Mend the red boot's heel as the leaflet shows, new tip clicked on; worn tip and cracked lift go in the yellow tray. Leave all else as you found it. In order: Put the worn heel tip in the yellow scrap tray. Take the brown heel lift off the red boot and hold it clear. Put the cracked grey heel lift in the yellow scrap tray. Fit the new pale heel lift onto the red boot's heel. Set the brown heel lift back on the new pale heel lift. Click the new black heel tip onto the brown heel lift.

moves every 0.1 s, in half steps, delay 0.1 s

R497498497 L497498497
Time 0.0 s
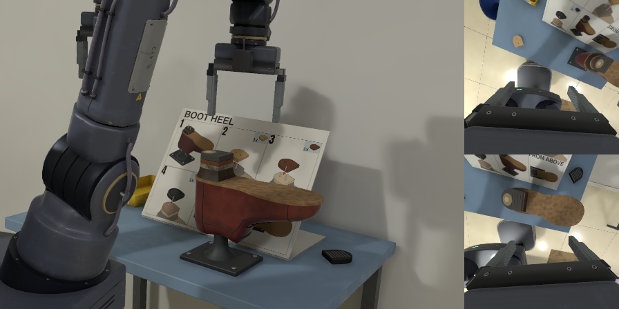C512 R507540506500600500597500474110e473477436 L440530537500600500597500474110e369477505

B502500495
B509499481
B517497462
R500500503 B524495446
B528494437
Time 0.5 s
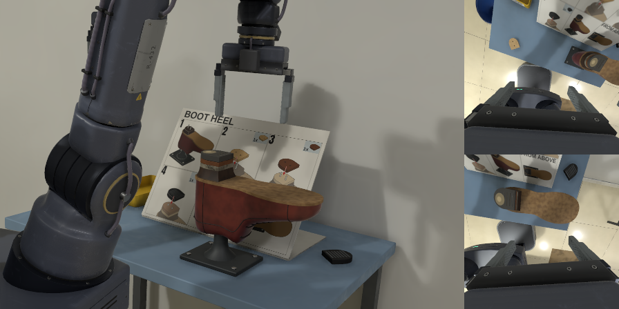C512 R512540502500600500595500468110e473477435 L447530538500600500595500468110e372477510

L500500500 B530494435
B526495442
B521496453
B513497470
hold
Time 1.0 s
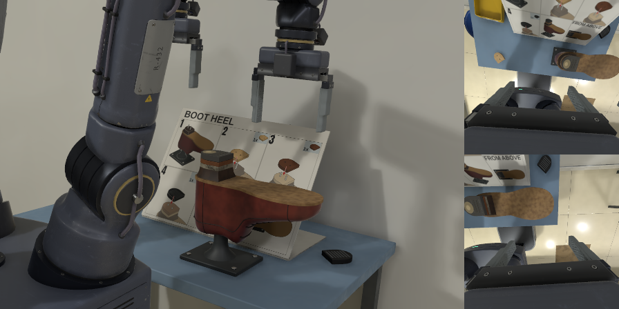C512 R527540491500600500586500449110e475477432 L470530538500600500586500449110e392477526

hold
hold
hold
hold
L503502499500506500500
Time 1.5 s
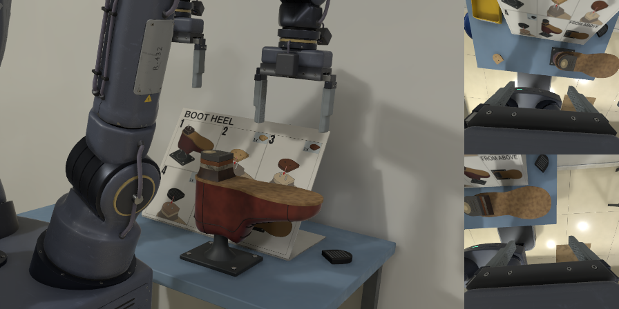C512 R527540490500600500586500449110e475477432 L471530538500600500586500449110e394477527

L506506497500512500464
R496498498 L516512495500526500500
L526520493500540500500
L534526491501558498500
L539530491501570498500
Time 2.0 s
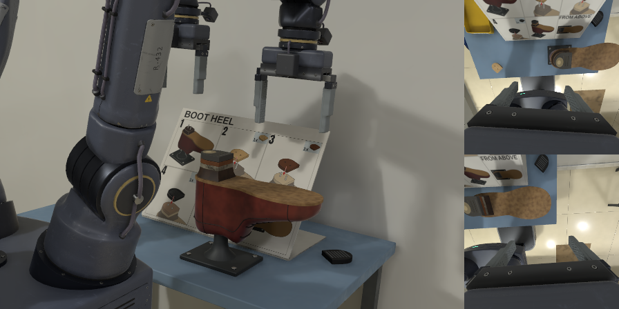C512 R527540490500600500586500449110e475477432 L476533537499600500572500431089e398479528

L540532492500580500500
L540532492500584500500
L539534491498586499500
L538534493498586499500
L536538492501584498500
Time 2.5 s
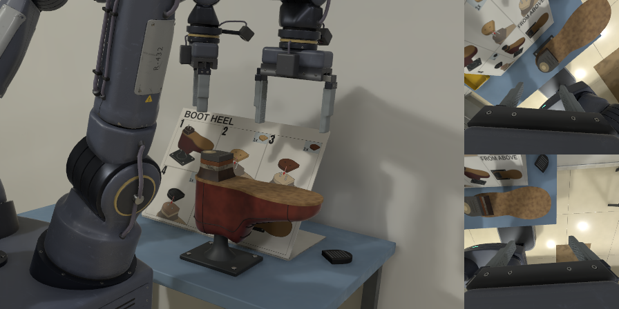C512 R527540490500600500586500449110e475477432 L487542535500600500508500400074e408484532

L533538493501578498500
L529538493501568498500
L522534496500552500500
L513524498500534500500
L505514498500520500500
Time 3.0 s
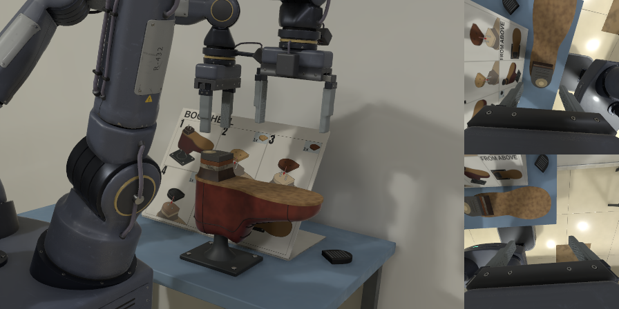C512 R527540490500600500586500449110e475477432 L495552534499600500452500412074e416490535

L501504498
hold
hold
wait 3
L495498497
hold
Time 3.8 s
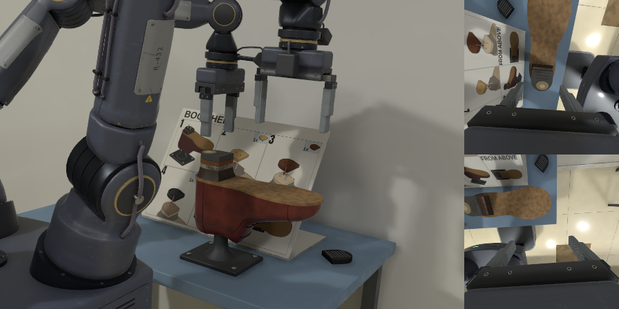C512 R527540490500600500586500449110e475477432 L496553534499600500447500415074e417491536

hold
hold
L497504501
L497512501
L497526501
L498536499499502497500
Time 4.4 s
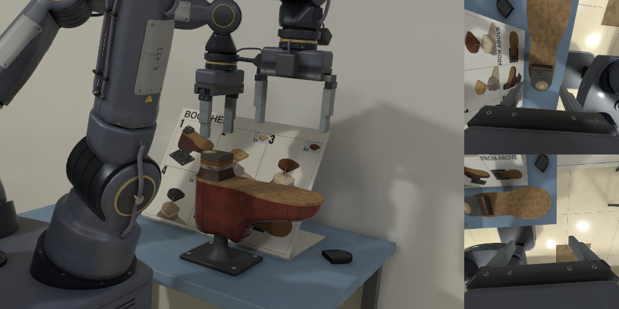C512 R527540490500600500586500449110e475477432 L495554533499600500447500415074e417491536

L496542498
L496540498
L497530501
L497520501500500500467
L498508499
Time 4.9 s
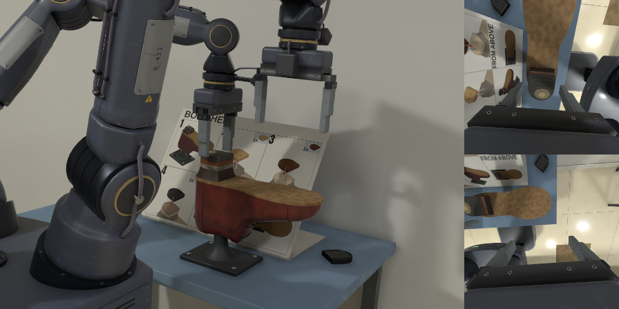C512 R527540490500600500586500449110e475477432 L495564533500600500446500416074e418492538

L498502499
L498498499
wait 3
L498492499
R496498500 L498486499
R492500507500494500500 L496474498
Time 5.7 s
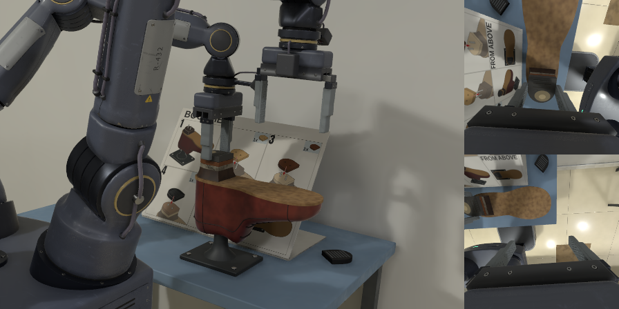C512 R527540490500600500586500449110e475477432 L495565533500600500446500416055e418492538

R484502517500488500464 L496462500
R471508534500474500500 L491464504
R460512551500458500500 L485470512
R450516564500440500500 L465472529
R443518574501428498500 L444474545
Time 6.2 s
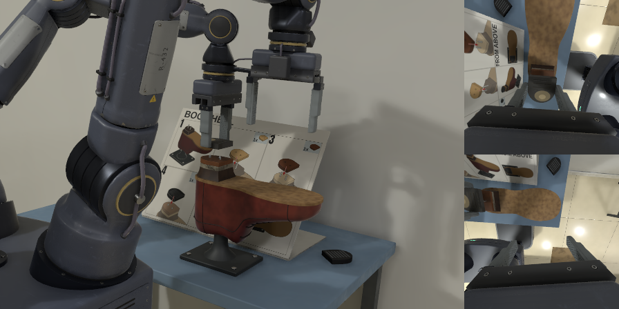C512 R522542496500600500594500465094e477477433 L494558535500600500446500416055e416491538

R439522577503420499500 L426482567
R438526578502414501500 L414490586
R442530576500414500500 L413502597
R442532576500414500500 L416514600
R445536570500420500500 L423526600
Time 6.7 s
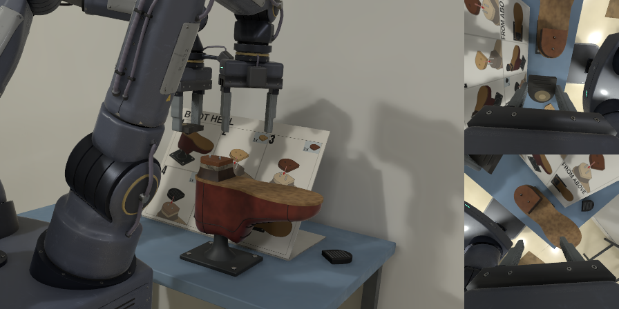C512 R508548516500600500594500534074e485477442 L476555553501600499446500416055e399485544

R449542566502426501500 L426534599
R458542555502440501500 L432542600
R467536541503456499500 L435548602
R477524526501474498500 L441556604
R488512514500488500500 L447560601
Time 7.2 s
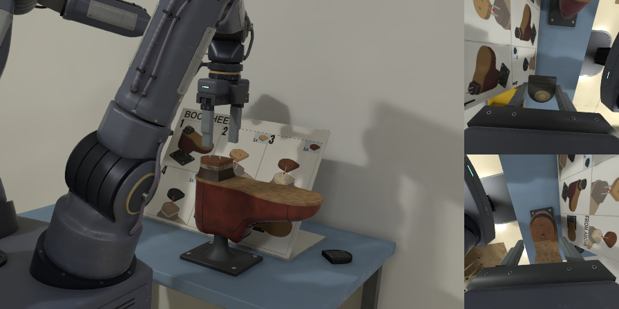C512 R497559532500600500558500581074e492479456 L458564579500600499446500416055e387486552

R495504504 L452564599
L455566598
L457572599
L462574598
L465578597
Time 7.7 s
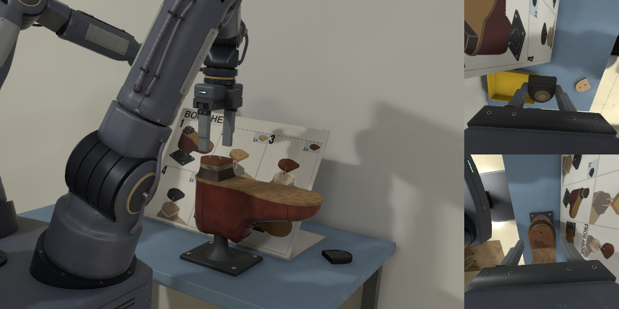C512 R495560534500600500554500584074e492479459 L446581605500600499446499416055e385495564

L470580595
L475574586
L481562571503498499500
L486544552
L493528530
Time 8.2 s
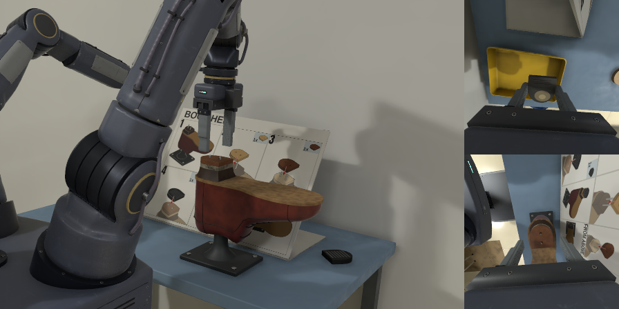C512 R495560534500600500554500584074e492479458 L439601628500600499446499416055e388511577

L497512514500500500500
hold
hold
hold
hold
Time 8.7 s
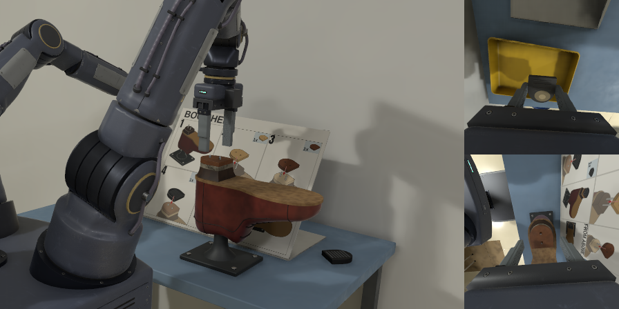C512 R495560534500600500554500584074e492479458 L438605633500600499447500416055e389516579

hold
R499498497 L502498496
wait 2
L501498498
hold
R499500497 L499500497
R499506497 L494508495
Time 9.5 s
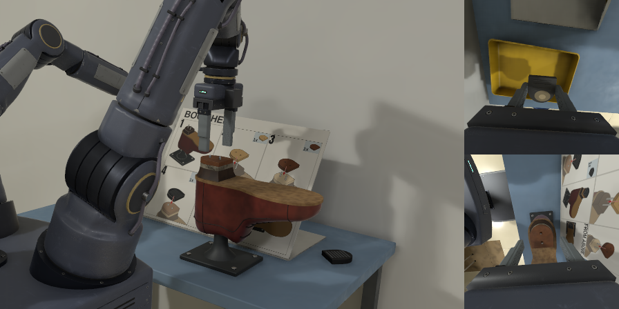C512 R495560533500600500554500584074e492479458 L439605632500600499446500416055e389516579

R499514497 L490518493
R499526497 L489536494502500501500
R502532496 L494550495
R502526496 L496550495
R499516497 L499536497
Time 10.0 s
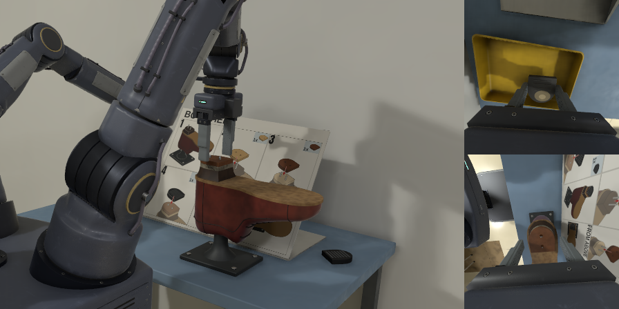C512 R495566533500600500554500584074e493479460 L437613631500600500446500416055e389517580

L498520499
R498500499503500499467 L498510499500500500511
hold
R499498497500500500500
hold
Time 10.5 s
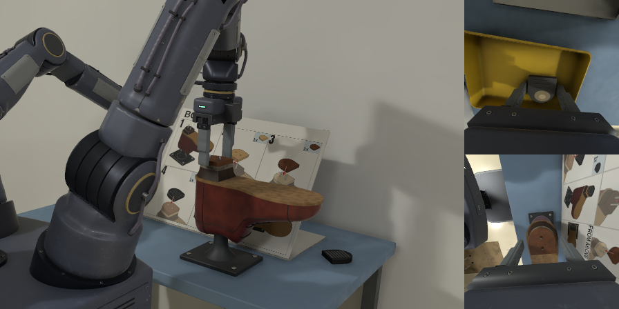C512 R495567533500600501554499584071e493479460 L437618631500600500446500416066e390520581

hold
hold
L501496498
R498492499 L499482497
R499482497 L500464496500500500508
R505468494 L500442482
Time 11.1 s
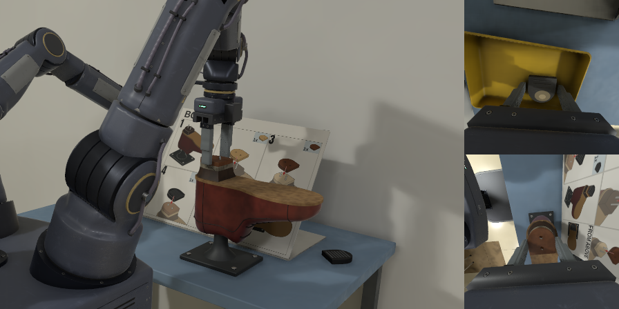C512 R495567533500600500554500584055e493479460 L437617631500600500446500416066e390520581

R515460490 L503426468
R535458476 L507420447
R554460465 L514422431
R578460451 L520422415
R592460445 L525420409
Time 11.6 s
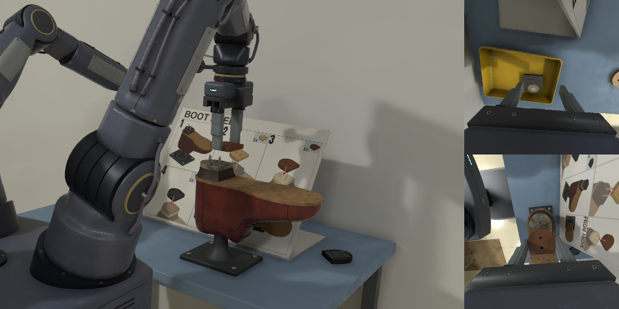C512 R502558529500600500554500584055e491478454 L438599621500600500446500416074e387506573

R601464438 L531418406
R601470438 L539420405
R590486445 L544426408
R573498455 L549430406
R548506469 L554434406
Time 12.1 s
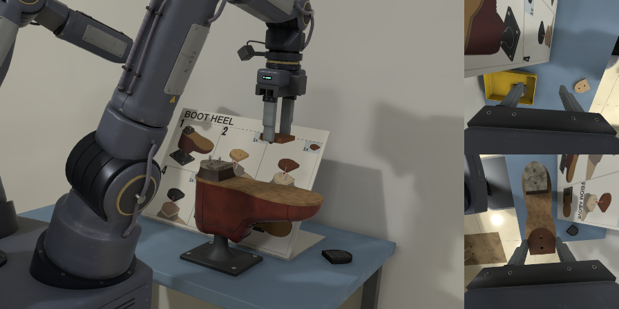C512 R526550515500600501554500584055e489478447 L447579598500600500446500416074e385492560

R527504483 L558436406
R510502494 L560442407
L565446406
L570452406
L573458405
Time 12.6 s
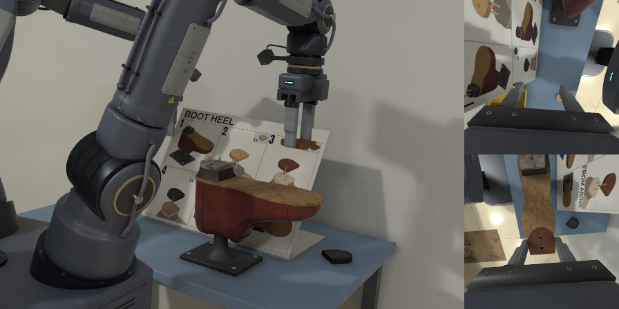C512 R534551510500600500554500584055e490478447 L463564574500600500447500416074e390486551

L573468408
L574476406
L579486401
L578496403
L568510414
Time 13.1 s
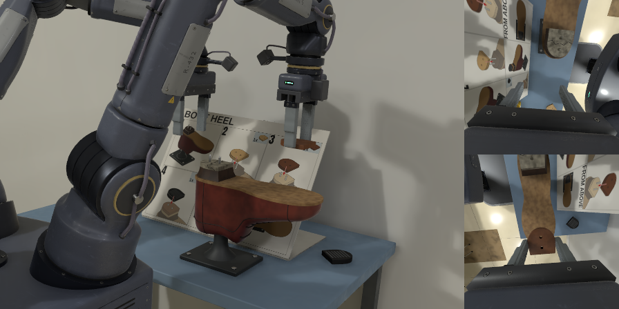C512 R534551510500600500554500584055e490478447 L482556550500600500446500416074e405487543

L554518427
L533520450
L519514469
L505508487
L500502496
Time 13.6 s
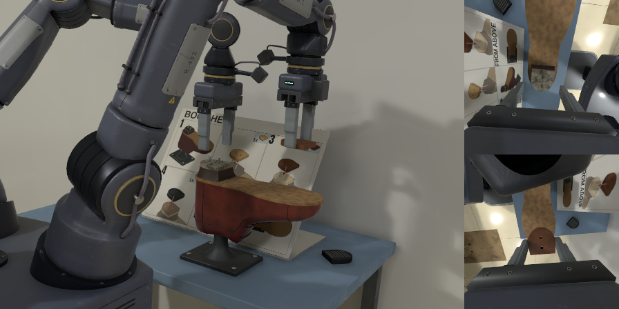C512 R534552510500600500554500584055e490478447 L495560534499600500447500415074e418491536

hold
hold
hold
R496498498
R496498500 L495500502
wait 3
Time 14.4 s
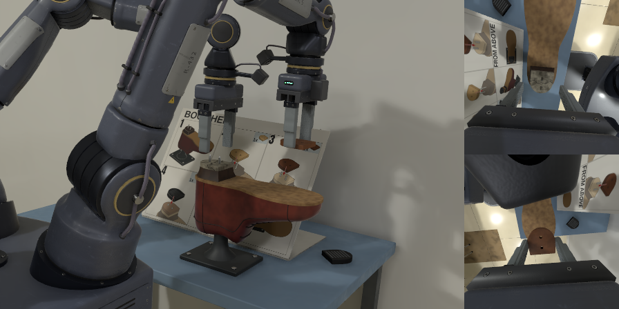C512 R533552511500600500554500584055e490478447 L495561533500600500446500416074e418491536

L496506498
L496514498
L497528501501502498500
L498536499
L496534498
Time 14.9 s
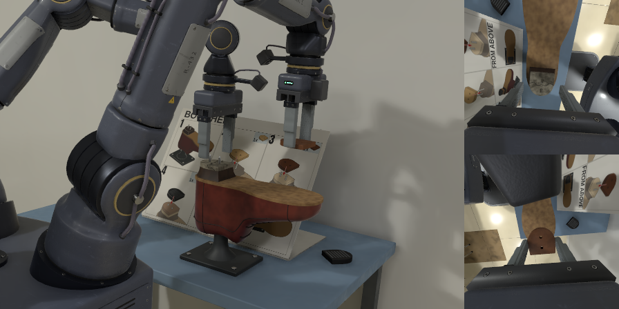C512 R533551511500600500554500584055e490478447 L495565533500600500446500416074e418492537

L498522499500500500467
L497512501
hold
hold
hold
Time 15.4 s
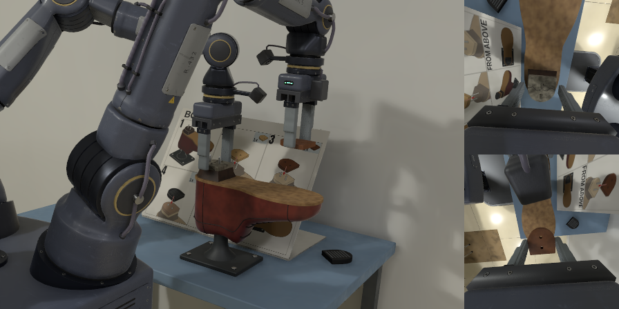C512 R533552511500600500554500584055e490478447 L495570533500600500446500416063e419493538

hold
L498496499
L498488499
L496480498
L496468498
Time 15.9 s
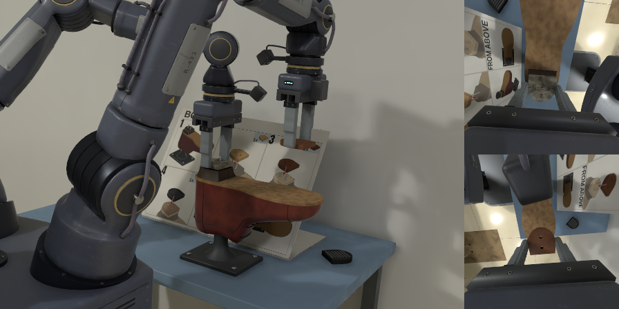C512 R533552511500600500554500584055e490478447 L495568533500600500446500416055e419493537

L494460503
L484454517
L475456534
L455464560
L438472578
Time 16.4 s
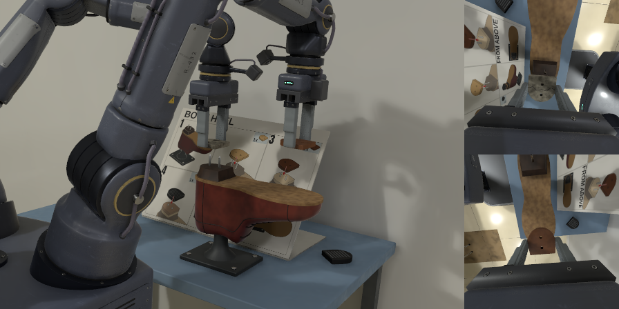C512 R533551511500600500554500584055e490478447 L492558538500600500446500416055e415490538

L424482593
L420492596
L417500601
L417508601
L421516603
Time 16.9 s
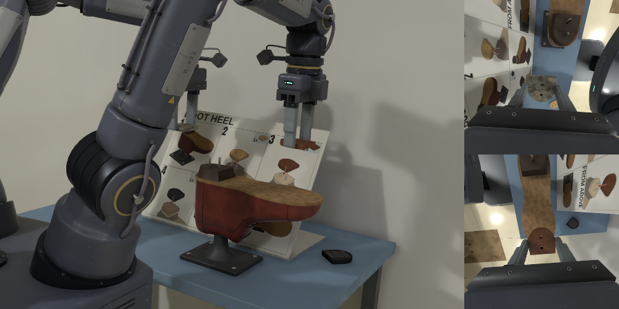C512 R533551511500600500554500584055e490478447 L473556562500600500446500416055e398486546

L424522605
L430530603
L433536605
L441546607
L450552607500498500500
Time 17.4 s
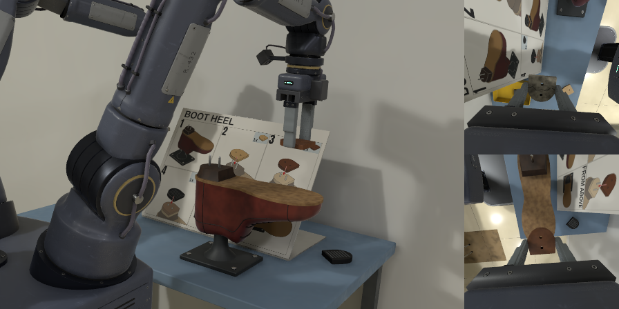C512 R533551511500600500554500584055e490478447 L455564590500600500446500416055e387488554

L459560603
L468566603
L481574601
L494580598
L508584592
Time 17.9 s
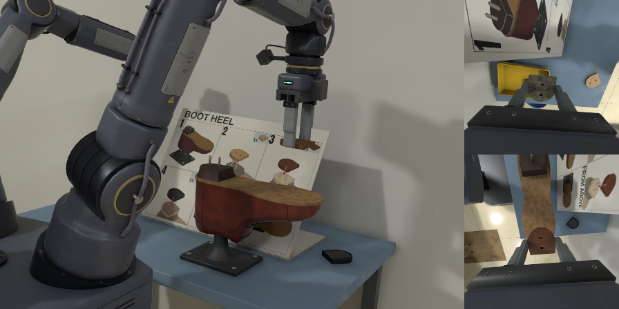C512 R533551511500600500554500584055e490478447 L447581616500600499446499416055e389499567

L518586586503500499500
L524580574
L529570561
L524550540
L517530523
